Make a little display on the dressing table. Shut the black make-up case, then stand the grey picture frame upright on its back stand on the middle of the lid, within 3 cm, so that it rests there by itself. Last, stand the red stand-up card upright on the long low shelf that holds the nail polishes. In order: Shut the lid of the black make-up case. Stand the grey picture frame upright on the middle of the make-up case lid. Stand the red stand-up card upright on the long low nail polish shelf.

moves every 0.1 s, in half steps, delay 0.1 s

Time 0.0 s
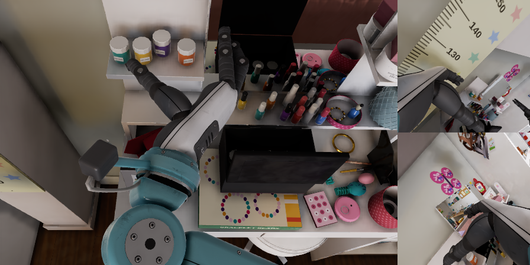C562 R496571314468505594594490533096t515488623i521606624m504606625e547603233 L369591300600504500500501400096t515512623i521394624m504394625e311651236

hold
R511502506497500500500t500503501i500498501m500499500
R527504513496498498500t500507502i500495501m500497500
R548506522493496498500t500501500i500499500m500499500
R563512527489494496500t500511503i500493502m500494501
R572520522489494496500t500502500i500498500m500497500
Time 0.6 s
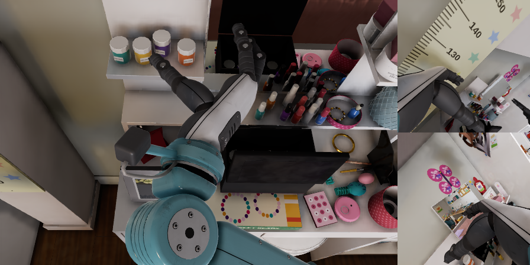C562 R504572317466510593593490535096t515492624i521602625m504604625e547614238 L369591300600505500500501400096t515512623i521394624m504394625e311651236

R577528515489494496500t500504501i500496501m500499500
R585538506486496496500t500511501i500493501m500498500
R587548493488496495500t500501500i500498500m500496500
R585558482489496496500t500498498i500498499
R580564476489496496500t500495498m500496500
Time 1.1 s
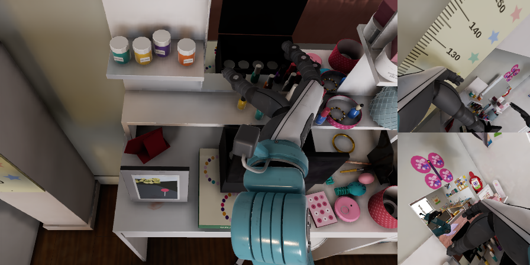C562 R528584317460522589590492542082t515499626i521595626m504598626e538646247 L369591300600505500500501400096t515512623i521394624m504394625e311651236

R574568470489496496500t500500499i500498499m500496500
R569572467489496496500t500503500i500497500m500496500
R564578463490496498500t500504500i500496500m500496500
R555580460492496497500t500502500i500498500m500499500
R550582460490496495500t500511501i500492501m500497500
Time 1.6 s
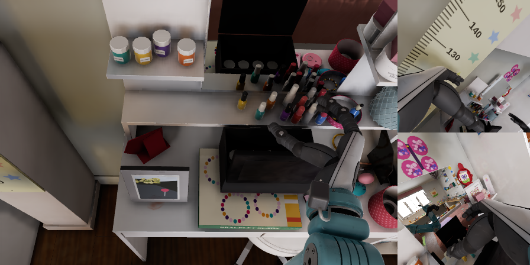C562 R546605308457531585588494547075t515502625i521591625m504593626e531663242 L369591300600505500500501400096t515512623i521394624m504394625e312651236

R544586462489496496500t500501500i500498500
R537590463487494498500t500502500i500496500m500495500e471544475
R531592465489494496500t500500499m500495499
R522596473489494496500i500496500m500495500
R513600481487496498500t500503500i500496500m500495500e464542468
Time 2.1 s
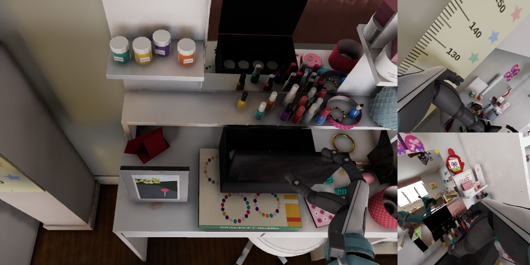C562 R555630298454540579585496552065t515506624i521585626m504587625e522675234 L369591300600505500500501400096t515512623i521394624m504394625e312651236

R504596489486496496500t500504500i500496500m500495500e462538472
R499592498488494495500t500505500i500496500m500495500e464534473
R497580503489494496500i500497500m500496500e469526477
R494560505492496499500t500504500m500497500e476518484
R495536504494498500500t500504500i500497500e485510492
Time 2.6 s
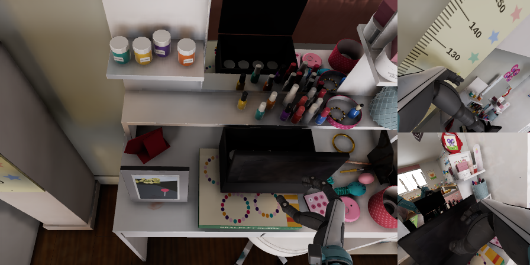C562 R555653297451549572583500556054t515511624i521580626m504580625e513684228 L369591300600505500500501400096t515512623i521394624m504394625e312651236

Rt500513499i500491499m500496499
Rt500502500i500498500m500499500
Ri500502500
Rt500495500i500505500
Rm500501500
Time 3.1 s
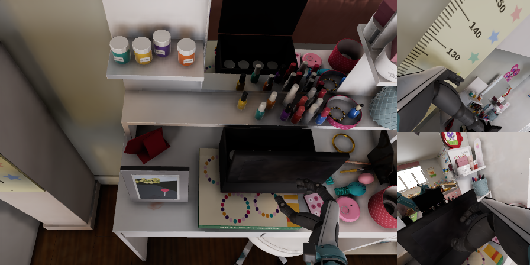C562 R555655297451550572583500556047t515516624i521577625m504578625e513684227 L369591300600505500500501400096t515512623i521394624m504394625e312651236

R498500504
R497500518
R499498535
R499494548499500498500t500501500i500499500
R499490554
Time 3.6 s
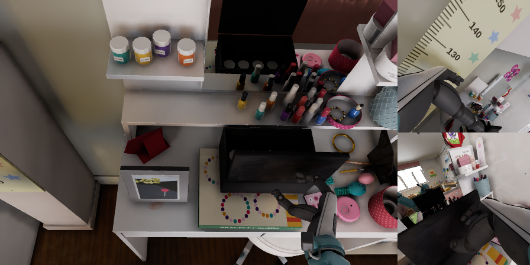C562 R554654304451551571583500556050t515514624i521579625m504579625e514683230 L369591300600505500500501400096t515512623i521394624m504394625e312651236

R499488557497500497500t500506500i500497500m500499500e513484534
R499488559495500497500t500510499i500495499m500497499e513480536
R498492562495500497500t501516498i500491499m500494499e513480534
R500500564497500497500i500492499m500494499
R500510567497500497500t500494501i500502501m500499501
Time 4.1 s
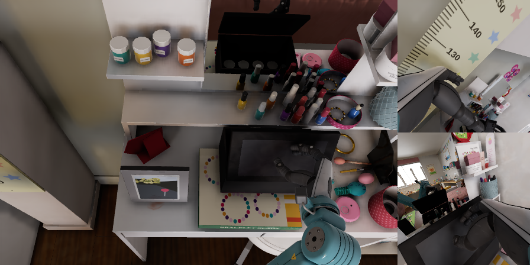C562 R554653320452554569582500557028t516529623i521570624m504574624e518678238 L369591300600505500500501400096t515512623i521394624m504394625e311651236

R500516567496502495500t499490502i500504501m500500501
R500526564495502497500m500501501e497488527
R500536561495500497500t500498500i500500501m500499500e492490528
R500544555496500495500i500499500
R500548545496502495500t500502500i500499500m499500500
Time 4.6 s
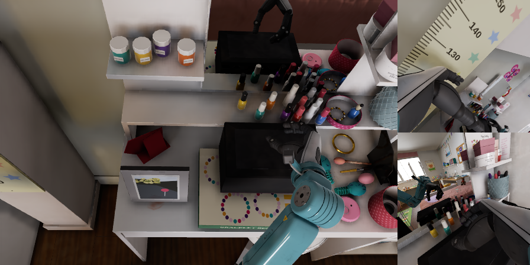C562 R555661337454559566582500557038t515520624i521574626m504574625e518674245 L369591300600505500500501400096t515512623i521394624m504394625e312651236

R498548531t500501500i500499500m500499500
R499546520497500497500
R499534508
R501522502
R500520500e505504488
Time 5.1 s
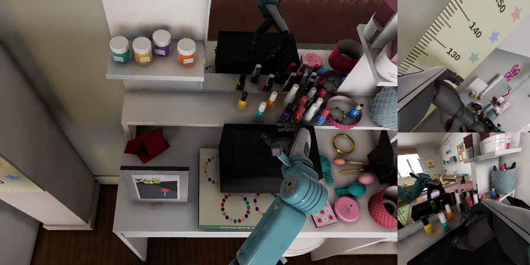C562 R555670342456561565582499557036t515521624i521573626m505573625e517675245 L369591300600505500500501400096t515512623i521394624m504394625e312651236

R500522500e508502485
R499522498m499500501e504504489
R499526498
R500526500
hold
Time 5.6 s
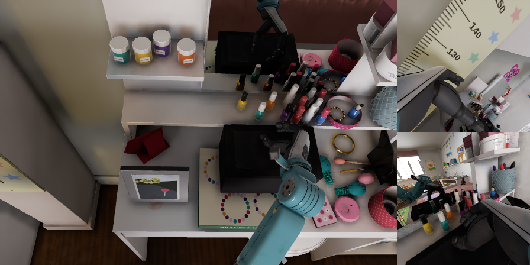C562 R555671342457560567583497556036t515521624i521573626m506572624e517676243 L369591300600504500500501400096t515512623i521394624m504394625e312651236

hold
R497506500m497502502
R492484497493498504500
R472464490494490505500m496501502
R449448481498480504500m498500500e508492501
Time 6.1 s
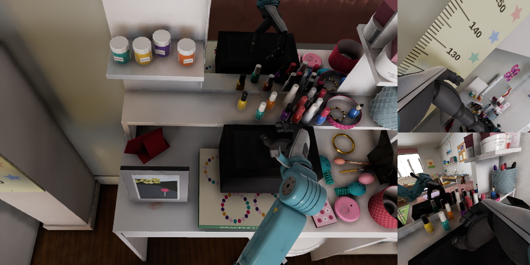C562 R552668341454562564581500559037t515521624i521573626m503573626e519675243 L369591301600505500500501400096t515512623i521394624m504394625e311651236

R427452471497470503500m500499499e503498495
R415466466497466503500m502499499e502502490
R412478465497462503500e501506489
R412486465498462504500m501500500e498506491
R416494467498462504500e495506494
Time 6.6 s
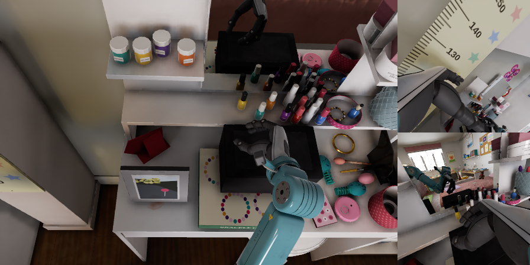C562 R532660333437562548562503578036t515521624i521573626m504572626e519675241 L369591300600505500500501400096t515512623i521394624m504394625e312651236

R417500469495460504500t500499500i500501500m500501500e493506495
R418506470495460504500e493506498
R423510472497462503500e490508498
R423512472498462504500t500499500e490510498
R424512473498462504500t500499500m500501500e490508501
